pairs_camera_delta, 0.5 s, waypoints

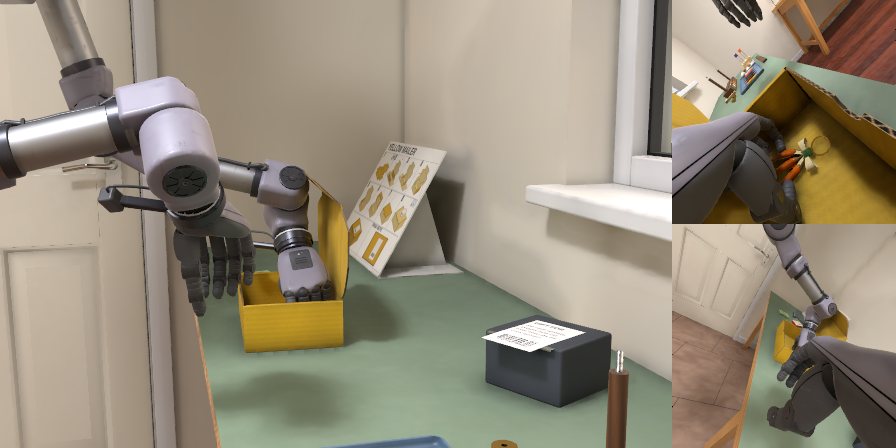R -159 86 947, 2 95 30, 8 -30 95, 35, tips 15 22 124, 23 72 125, 5 72 125, -13 72 122, -34 73 109. L -55 179 1271, 15 97 18, -16 -15 98, 23, tips 16 -20 108, 23 -71 109, 5 -45 64, -12 -42 58, -28 -39 52. Base. Camera 1180, -1 -99 -16

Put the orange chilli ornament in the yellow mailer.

R: position x=+0 y=+0 z=+0 thumb thumb_x=+0 thumb_y=+0 thumb_z=+0 index index_x=+0 index_y=+0 index_z=+0 middle middle_x=+0 middle_y=+0 middle_z=+0 ring ring_x=+0 ring_y=+0 ring_z=+0 little little_x=+0 little_y=+0 little_z=+0 | L: position x=-1 y=+1 z=+0 rotation rx=+0.0 ry=+0.0 rz=-0.1 grip=+4 thumb thumb_x=+0 thumb_y=+3 thumb_z=+0 index index_x=+0 index_y=-2 index_z=+0 middle middle_x=+0 middle_y=+0 middle_z=+0 ring ring_x=+0 ring_y=+2 ring_z=+1 little little_x=+0 little_y=+1 little_z=+1 | base forward=+0 left=+0 turn_left=+0.0
